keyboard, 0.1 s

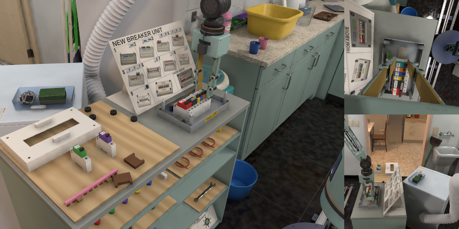R 165 593 1097, 0 100 0, 76 0 -65, 43. Base. Camera 1511, 3 55 83, 100 -6 0

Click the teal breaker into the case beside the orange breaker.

> z13
